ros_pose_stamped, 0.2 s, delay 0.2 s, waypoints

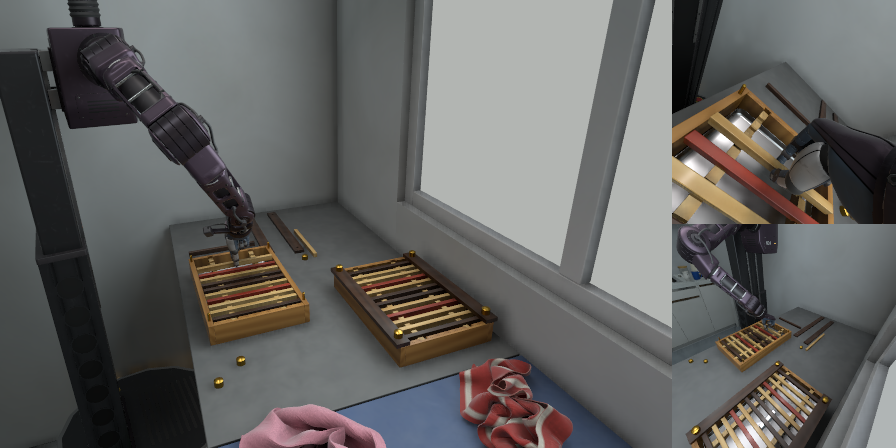R 275 -248 59, 2 -2 -100, 17 99 -1, 1, tips 13 30 104, 14 48 105, 5 38 53, -8 35 48, -17 33 45. Base. Camera -52 -1330 614, 47 80 -38, 86 -51 -1
pose: {position: {x: 0.2752, y: -0.2485, z: 0.0591}, orientation: {x: 0.085, y: 0.996, z: -0.007, w: 0.009}}
gripper: {position: 0.0009}
thumb: {thumb_x: 0.0127, thumb_y: 0.0295, thumb_z: 0.1041}
index: {index_x: 0.0136, index_y: 0.0482, index_z: 0.1052}
middle: {middle_x: 0.0055, middle_y: 0.0378, middle_z: 0.0527}
ring: {ring_x: -0.0077, ring_y: 0.0346, ring_z: 0.0482}
little: {little_x: -0.0168, little_y: 0.0328, little_z: 0.0447}
base: {forward: 0.0000, left: 0.0000, turn_left: 0.000}

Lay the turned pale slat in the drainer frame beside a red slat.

pose: {position: {x: 0.2752, y: -0.2485, z: 0.0511}, orientation: {x: 0.085, y: 0.996, z: -0.008, w: 0.007}}
gripper: {position: 0.0000}
thumb: {thumb_x: 0.0136, thumb_y: 0.0405, thumb_z: 0.1001}
index: {index_x: 0.0154, index_y: 0.0369, index_z: 0.1006}
middle: {middle_x: 0.0055, middle_y: 0.0378, middle_z: 0.0525}
ring: {ring_x: -0.0079, ring_y: 0.0347, ring_z: 0.0479}
little: {little_x: -0.0170, little_y: 0.0336, little_z: 0.0443}
